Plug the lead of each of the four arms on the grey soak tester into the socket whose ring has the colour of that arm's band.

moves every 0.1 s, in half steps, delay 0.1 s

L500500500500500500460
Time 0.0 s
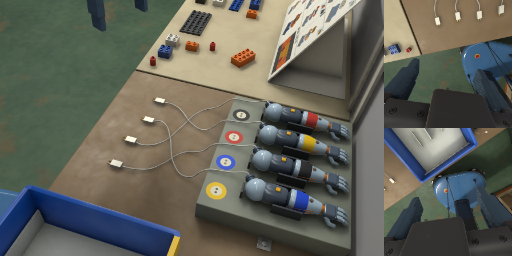C545 R431576311500600500434500425094e356542318 L471591413500600500434500425094e394552404

L507502491502496502460
L520506476503488506460
L536516461507478513460
L549526449510470519464
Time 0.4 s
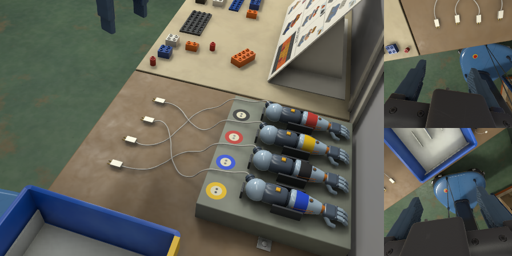C545 R431576311500600500434500425094e356542318 L474592409496600502439499420065e397551404

L552536443512466521500
L550544447512464521500
L536542459510470517500
L521534474507478511500
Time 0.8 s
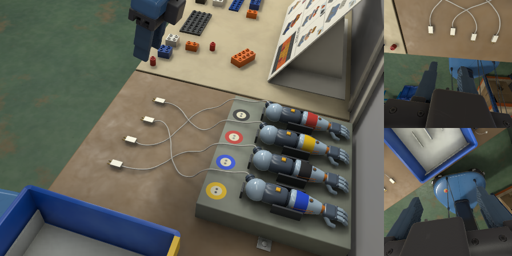C545 R432576311500600500434500425094e356542318 L485601397479597508462499408037e416547401

L509524489503488506500
L502512496500494502500
L500504500
L498502502500500500500
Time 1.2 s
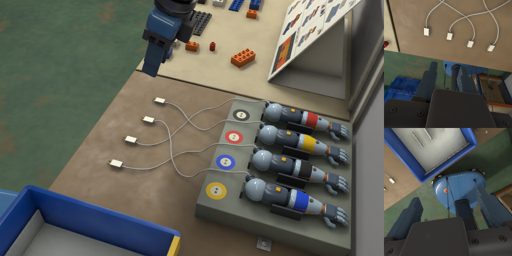C545 R431576311500600500434500425094e356542318 L487605395474596508470500405037e423544399

L500500500
hold
hold
R500502500 L498504500
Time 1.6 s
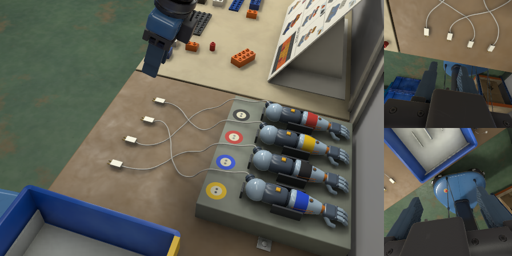C545 R432576311500600500434500425094e356542318 L487605395473596508470500405037e423544399

R498514500e500516500 L498514500e498516500
R498530500e500534500 L498530500e498534500
R500542500e500542500 L500542500e500542500
R502550500e498542500 L502550500e500540500
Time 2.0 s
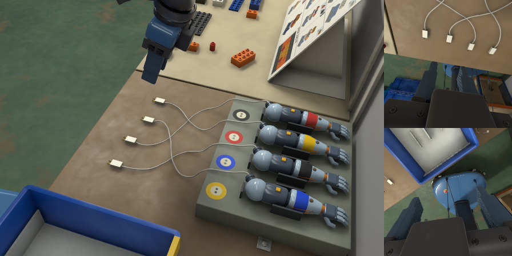C545 R431581311500600500434500425094e356546318 L487610395474596508470500405037e423548399

R500550500e498542500 L502548500e500540500
R498542500e498542500 L500540500e498542500
R500538500e500540500 L498538500e498542500
R500538502e500540500 L498540500e498540500
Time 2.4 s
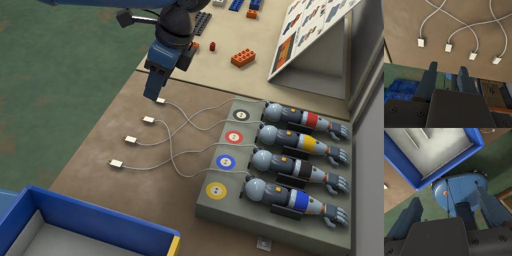C545 R431592311500600500434500425094e356556318 L487621395473596508470500405037e423557399

R500538502e500540500 L500540500e500540500
R500540500e500540500 L502540500e500540500
R500538498e500540500 L500538500e500540500
R500528500e502538500 L500528500e498540500
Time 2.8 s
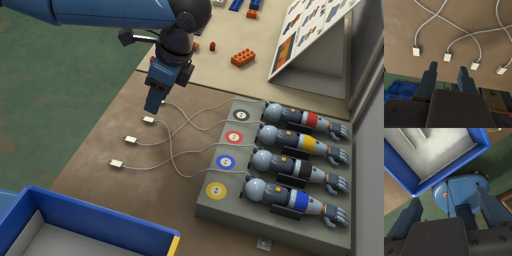C545 R431601311500600500434500425094e356564318 L487630395474596508470500405037e423566399

R500512500e504526500 L500512500e498528500
R498502500
L498500502
hold
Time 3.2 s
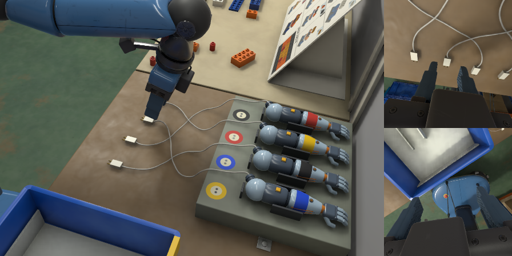C545 R431603311500600500434500425094e356570318 L487632395474596508470500405037e423572399

hold
L494514501503500508500
L489530505506500519500
L489538505508500523500
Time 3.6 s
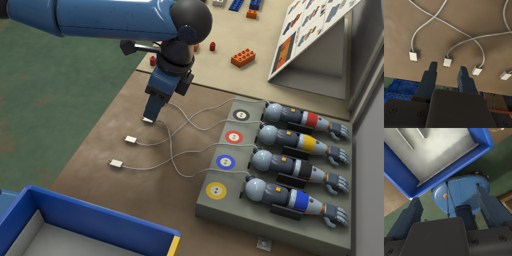C545 R431603311500600500434500425094e356570318 L486635395469595510470500405037e424571399

L492538503508500523489
L494530501504502517500
L498520502501500508500
L500512500
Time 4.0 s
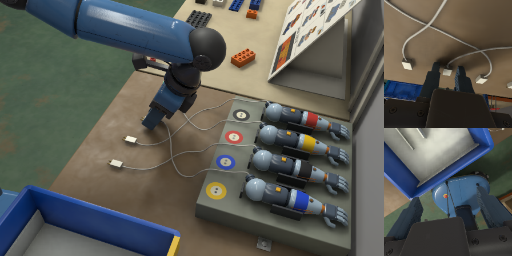C545 R432603311500600500434500425094e356570318 L484642396455588514469500405026e434566397

L500510500500500498474
hold
hold
hold
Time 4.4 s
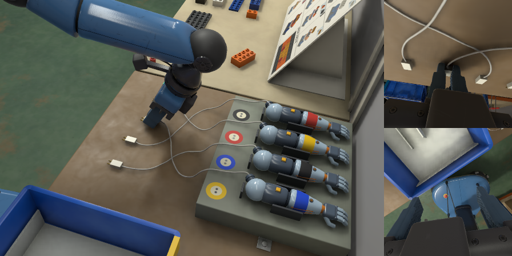C545 R431603311500600500434500425094e356570318 L484642396455588514469500405013e436565397

hold
hold
L506488497495500485500
L513466489491500473500
L518450478488500463500
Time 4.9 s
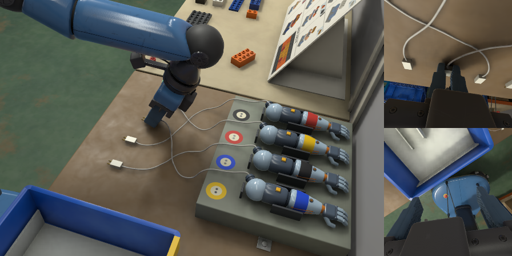C545 R432603311500600500434500425094e356570318 L486640395462592512469500405013e433567397

L525444468484500454500
L530446461483500450500
L537452455483500448500
L541462452483502446500
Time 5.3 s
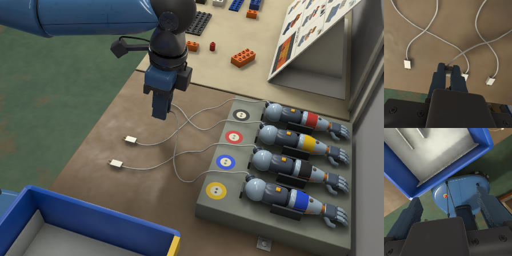C545 R431603311500600500434500425094e356570318 L493628386501600500469500405013e414575399

L543468450481502448500
L545470450481500448500
L545472448483500448500
L547478448483500448500
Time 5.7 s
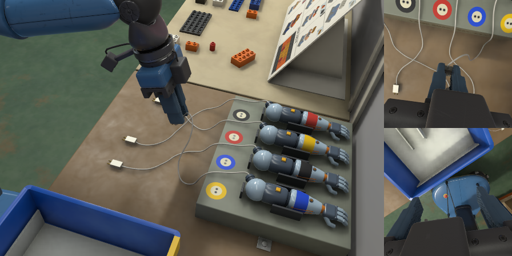C545 R431603311500600500434500425094e356570318 L502622377535593488469500405013e405578399

L549482449481500446500
L553490451481502446500
L555496455483502448500
L554502463485500452500
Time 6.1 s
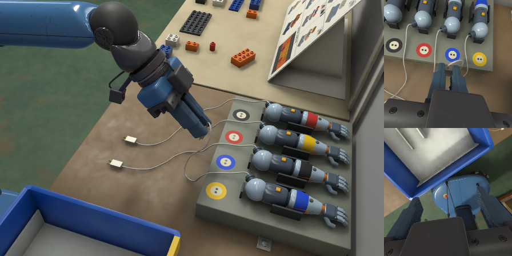C545 R431603311500600500434500425094e356570318 L513619366568570477468500405013e397579400

L547510471486500458500
L532510481491500471500
L515506491495500485500
hold
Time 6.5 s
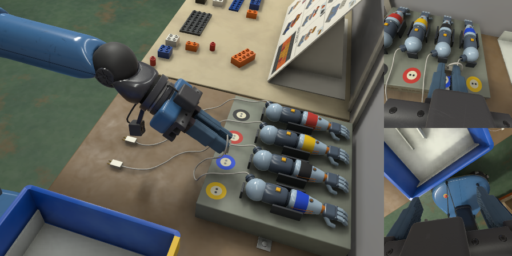C545 R431603311500600500434500425094e356570318 L522620360583548472468500405013e397579400

hold
L502512502500498500500
L502524502
L500526502500498502500
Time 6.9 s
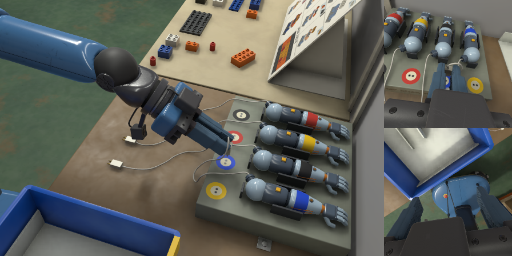C545 R431603311500600500434500425094e356570318 L522622360584547473469500405013e398579399

L500522502
L500516500
L500512500
L500510500
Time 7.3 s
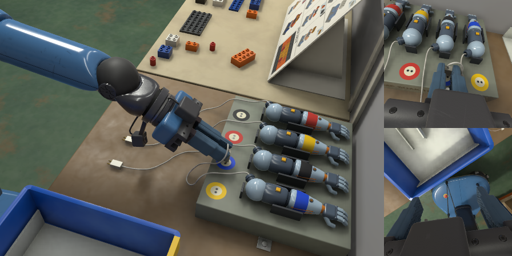C545 R431603311500600500434500425094e356570318 L522627360584547473470500405013e399579399

L500514500
L498522500
L498528500502500504500
L498528500
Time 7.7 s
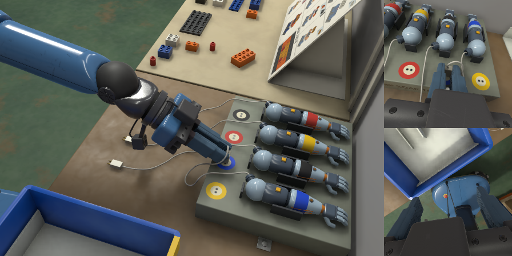C545 R431603311500600500434500425094e356570318 L522628360585546473470500405013e400579399

hold
hold
hold
L500524502503500508500
L500528500
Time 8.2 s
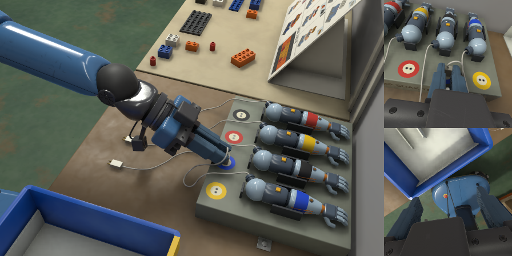C545 R431603311500600500434500425094e356570318 L522629360585546473470500405013e400579399

L500532500503500508500
L498534502503500510500
L498536502
L498534502
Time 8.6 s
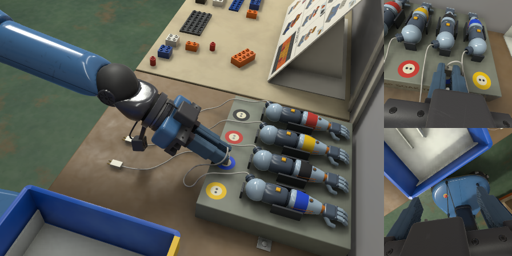C545 R430603312500600500434500425094e356570318 L522629360585546473470500405013e401578399

L500526500503500508500
L500516500501500506500
L500508500502500504500
L500500500
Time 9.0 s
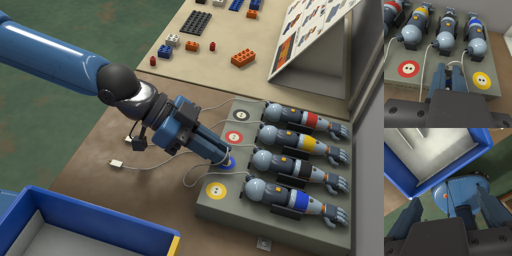C545 R431603311500600500434500425094e356570318 L522629360585546473470500405013e400579399

L500500500500500502500
L500500500500500500514
hold
hold
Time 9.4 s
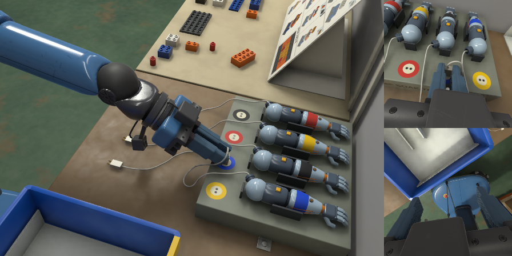C545 R431603311500600500434500425094e356570318 L522629360584547473470500405013e400579399

hold
hold
L500498500
L498496502500500502510
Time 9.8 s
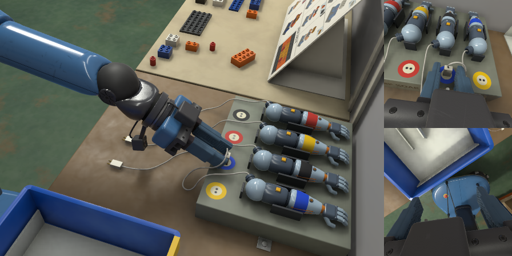C545 R431603311500600500434500425094e356570318 L522629360584547473470500405027e400579399

L483488508503500512500
L468480517508500525500
L457470532513500533500
L453466546514500540500
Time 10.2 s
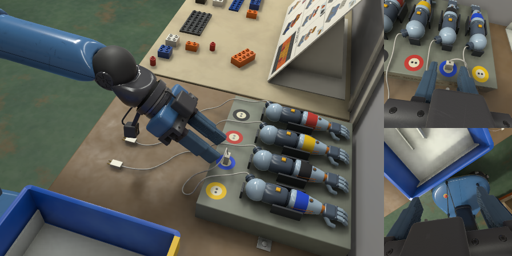C545 R431603311500600500434500425094e356570318 L518626363577559475470500405037e397579400

L454472558514500546500
L457480568515500548500
L462490575515500550500
L464498577515500550500
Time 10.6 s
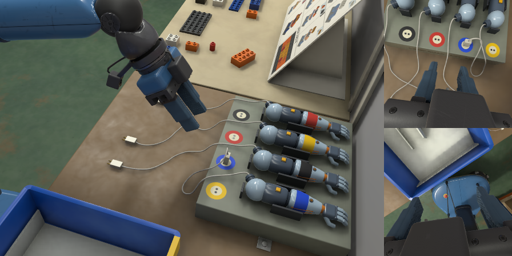C545 R431603311500600500434500425094e356570318 L507620376553583483470500405037e397579401

L466506579517500550500
L470512579517498548500
L472518580515498548500
L470524577515500550500
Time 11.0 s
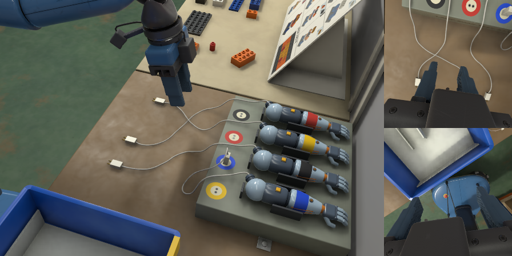C545 R431603311500600500434500425094e356570318 L500621393519598494470500405037e408577401

L473530574517500550500
L473536568516500546500
L477534552512500537500
L481530532509500527500
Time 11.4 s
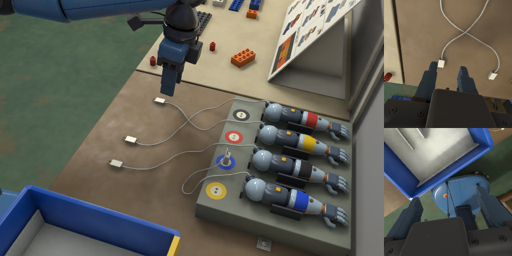C545 R431603311500600500434500425094e356570318 L494629409484599504470499405037e422572404

L488518515506500517500
L493508505
hold
hold
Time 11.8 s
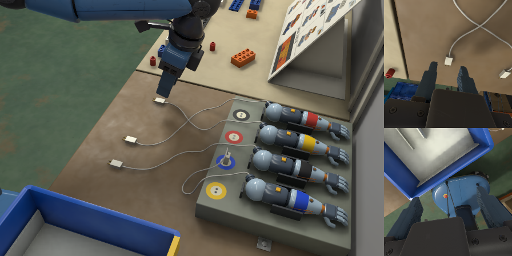C545 R431603311500600500434500425094e356570318 L492632412473596508470500405037e428570404

hold
L494514499503500508500
L490528501506500519500
L490536501508500525500
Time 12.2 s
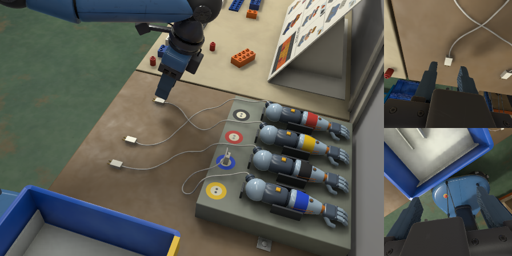C545 R431603311500600500434500425094e356570318 L491634412469595510470500405037e429569404

L492536501508500523489
L496530502505500515500
L498520500503500506500
L498508500
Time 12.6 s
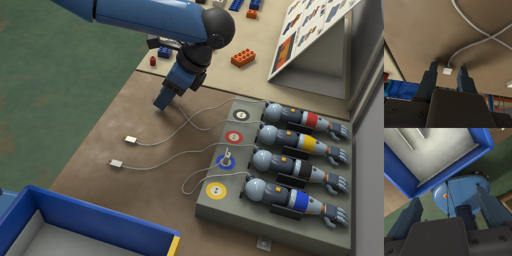C545 R432603311500600500434500425094e356570318 L490642412456588514470500404028e440562403

hold
hold
L500502500500500500474
hold
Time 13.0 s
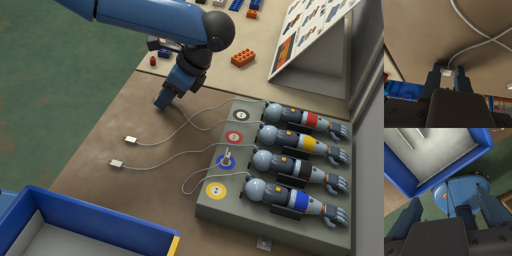C545 R431603311500600500434500425094e356570318 L489642412455588514470500405019e441561403

L500502502500500500500
hold
hold
hold
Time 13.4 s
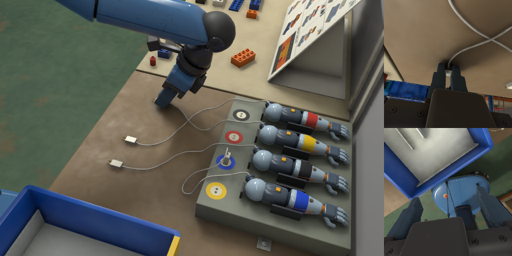C545 R431603311500600500434500425094e356570318 L489642412455588514470500405013e441561403

L505482492497500490500
L510462479492500477500
L514452457489500465500
L516450439486500458500
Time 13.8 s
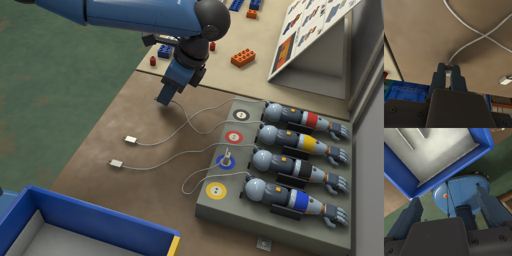C545 R432603311500600500434500425094e356570318 L491637409466594511470500404013e434566403

L515454427484500454500
L520460422485500452500
L522464418485500450500
L522470416485500450500
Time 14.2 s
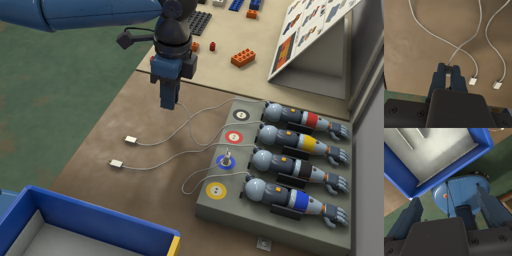C545 R431603311500600500434500425094e356570318 L495627392501600500470501405013e417574400

L524474416483500452500
L524476416483500452500
L527478414485500450500
L529482414485502450500
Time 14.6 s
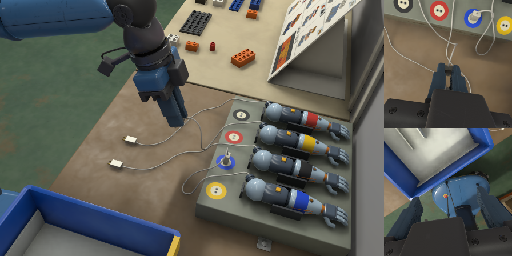C545 R431603311500600500434500425094e356570318 L501622374537592489471501404013e404578399

L532486417483502450500
L534490417483500450500
L540496420485500452500
L544500426485500452500
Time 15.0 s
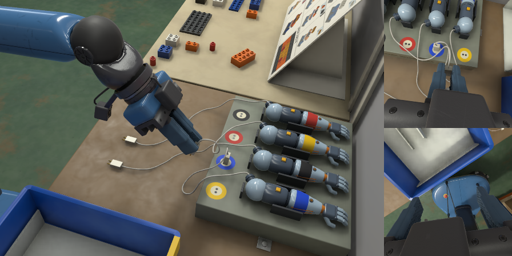C545 R431603311500600500434500425094e356570318 L508619355568570480471500404013e395579399

L540506444486502460500
L534510463491502471500
L524508480496502483500
L509504493499500494500
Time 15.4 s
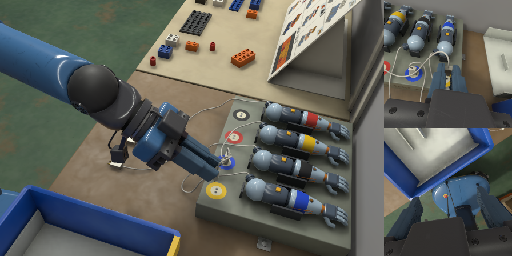C545 R431603311500600500434500425094e356570318 L517621344584548474470500405013e398579397

L502500500
hold
hold
hold
L500512500500502500500
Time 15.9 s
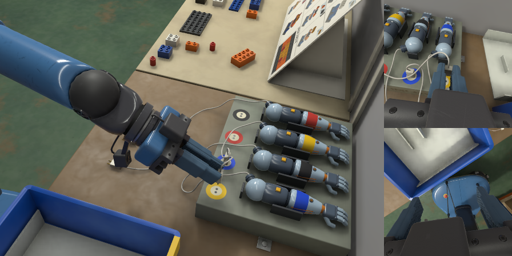C545 R431603311500600500434500425094e356570318 L517621344584547474470500405013e399579397

L500522502498502498500
L500522502
L500518500500500500500
L500516500
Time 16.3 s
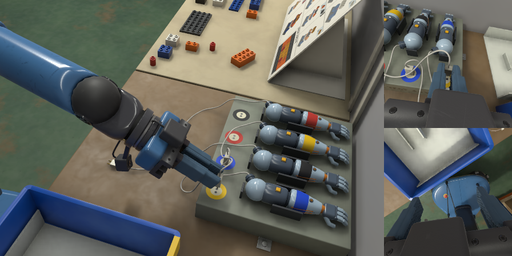C545 R431603311500600500434500425094e356570318 L517625344584546473469500405013e399579396

L500512500
L498512500
L498514500
L498524500502500504500
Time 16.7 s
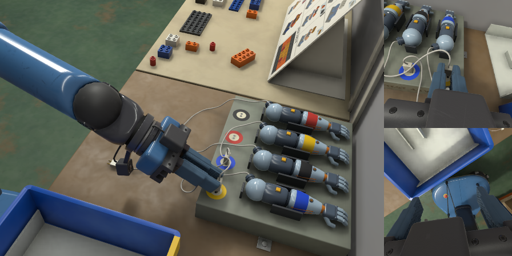C545 R431603311500600500434500425094e356570318 L517627344585546473470500405013e400578396

L498532500
L498534502503500508500
hold
hold
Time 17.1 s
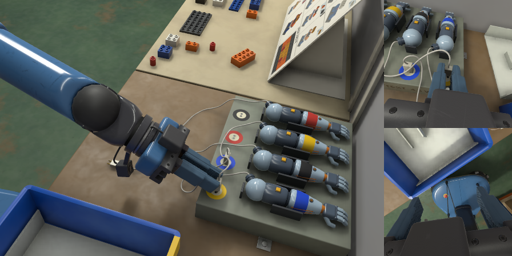C545 R431603312500600500434500425094e356570318 L517627344585544473470500405013e400578396

hold
L500520500501500508500
L500508500501500506500
L498504500
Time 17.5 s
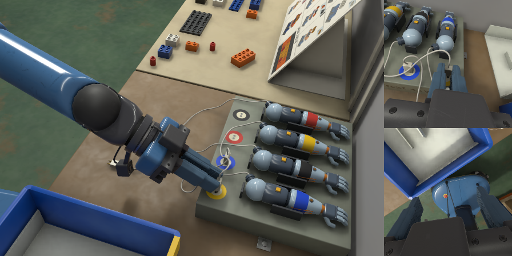C545 R431603312500600500434500425094e356570318 L517627344585545473469500405013e400578396

hold
hold
L496504500
L496508500
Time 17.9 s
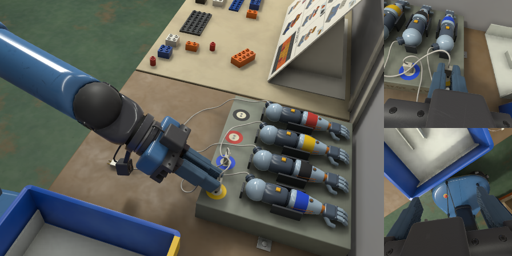C545 R431603311500600500434500425094e356570318 L517627344584546473470500405013e400578396

L498514500
L498522500
L498528500501500506500
L498530502
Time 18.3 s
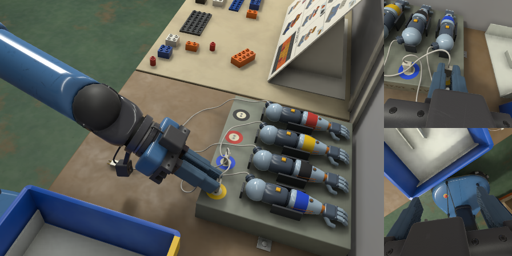C545 R431603311500600500434500425094e356570318 L517627344585545473469500405013e400578396

hold
hold
hold
L498530502
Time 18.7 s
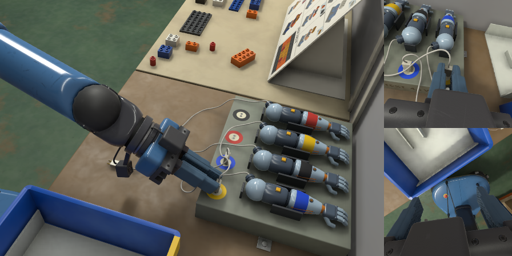C545 R431603312500600500434500425094e356570318 L517628344585545472469500405013e400578396

L498534502503500508500
L498538502505500511500
L498542502
hold
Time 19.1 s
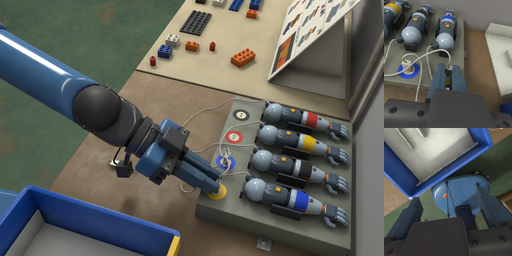C545 R431603312500600500434500425094e356570318 L517629344585546473469500405013e401578396

L498532502
L498524502503500508500
L498514500501500506500
L498506500502498504500
